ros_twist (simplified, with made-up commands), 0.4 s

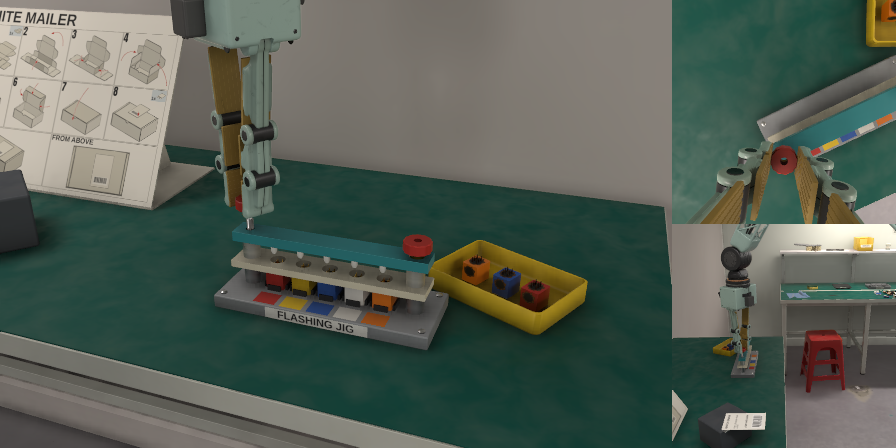R 737 -303 129, 0 0 -100, -55 -83 0, 28. Camera 109 -652 416, 84 33 -42, 36 -93 -1

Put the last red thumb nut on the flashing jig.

twist: {linear: {x: 0.000, y: -0.001, z: -0.015}, angular: {x: 0.00, y: 0.00, z: 0.00}}
gripper: {position: 0.025}
